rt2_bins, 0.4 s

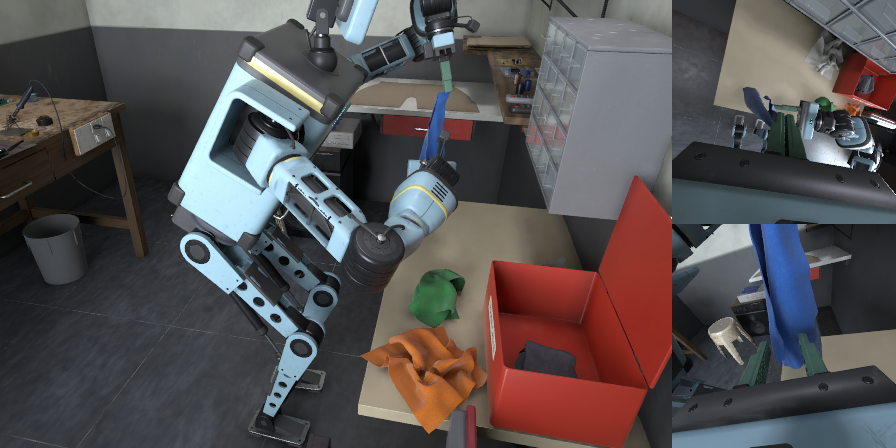R 393 61 180, -17 94 -29, 99 17 -2, 40. L 428 115 373, 26 -26 -93, 10 -95 29, 2. Base. Camera 430 -1146 672, -19 85 -49, 97 22 0

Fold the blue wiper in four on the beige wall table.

0 128 128 128 128 128 128 255 128 128 128 128 128 128 255 128 128 128
